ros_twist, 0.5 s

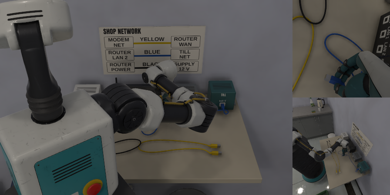R 319 -578 60, -42 -35 -84, 69 47 -55, 8, tips 15 36 123, 23 59 125, 5 58 124, -10 43 55, -22 42 50. Base. Camera -584 135 994, 67 -45 -59, -56 -83 -2

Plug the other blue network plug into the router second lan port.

twist: {linear: {x: 0.046, y: 0.044, z: 0.006}, angular: {x: -0.21, y: -0.33, z: -1.13}}
gripper: {position: 0.000}
thumb: {thumb_x: 0.001, thumb_y: 0.009, thumb_z: -0.003}
index: {index_x: 0.001, index_y: -0.005, index_z: -0.002}
middle: {middle_x: 0.000, middle_y: -0.004, middle_z: -0.003}
ring: {ring_x: 0.000, ring_y: 0.000, ring_z: 0.000}
little: {little_x: 0.000, little_y: 0.000, little_z: 0.000}
cmd_vel: {linear: {x: 0.000, y: 0.000}, angular: {z: 0.000}}
